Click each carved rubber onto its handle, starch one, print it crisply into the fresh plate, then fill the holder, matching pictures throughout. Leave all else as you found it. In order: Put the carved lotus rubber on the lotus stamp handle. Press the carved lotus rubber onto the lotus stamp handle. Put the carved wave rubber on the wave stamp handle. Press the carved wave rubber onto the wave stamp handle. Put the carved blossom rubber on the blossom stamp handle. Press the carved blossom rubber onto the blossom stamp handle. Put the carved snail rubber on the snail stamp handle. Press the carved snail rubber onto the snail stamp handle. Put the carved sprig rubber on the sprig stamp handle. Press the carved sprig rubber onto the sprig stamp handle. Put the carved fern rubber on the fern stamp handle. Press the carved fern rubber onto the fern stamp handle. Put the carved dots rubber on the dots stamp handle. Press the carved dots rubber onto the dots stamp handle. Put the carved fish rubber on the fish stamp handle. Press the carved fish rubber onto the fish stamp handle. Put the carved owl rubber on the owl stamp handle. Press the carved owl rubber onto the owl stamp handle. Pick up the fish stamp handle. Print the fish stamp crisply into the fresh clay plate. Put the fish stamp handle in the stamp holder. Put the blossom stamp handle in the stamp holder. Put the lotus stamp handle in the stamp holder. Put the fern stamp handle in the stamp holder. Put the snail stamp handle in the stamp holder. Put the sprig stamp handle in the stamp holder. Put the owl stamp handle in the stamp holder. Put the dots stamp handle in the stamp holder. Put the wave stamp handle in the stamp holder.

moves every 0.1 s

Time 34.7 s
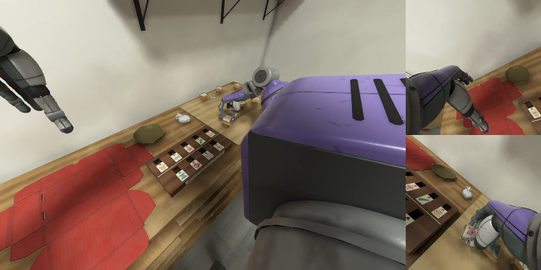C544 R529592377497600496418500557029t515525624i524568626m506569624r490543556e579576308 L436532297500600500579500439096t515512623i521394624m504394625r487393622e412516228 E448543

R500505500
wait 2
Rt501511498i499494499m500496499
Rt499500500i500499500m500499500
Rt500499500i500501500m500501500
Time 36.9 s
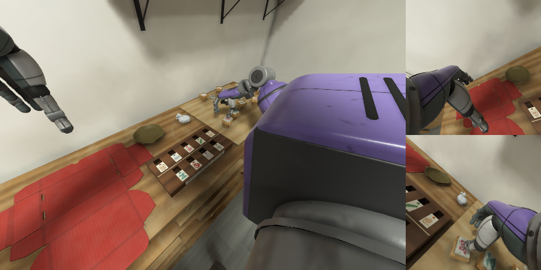C544 R523589382492599506418490557042t515518625i524575626m506575626r490540566e577577309 L436532297500600500579500439096t515512623i521394624m504394625r487393622e412516229 E448543

R502516499
R501518500t500499500
R501517500499500501500m500500499
hold
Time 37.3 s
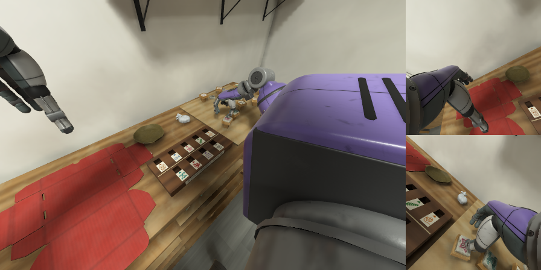C544 R523589382492600506418490557039t515521623i524575626m506575626r490540566e577577309 L436532297500600501579500439096t515512623i521394624m504394625r487393622e412517229 E448543

Rt500497501
Rt500496501
R500511501t500495502
R500504501
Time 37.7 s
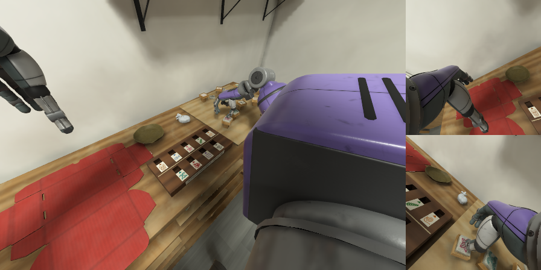C544 R524589382492600505418491557039t515521623i524575626m506575625r490540566e577577309 L436532297500600501579500439096t515512623i521394624m504394625r487393622e412517229 E448543

R500493500t500494502
R500481500t500495501
R500473500t500499500
R500472500t500502499
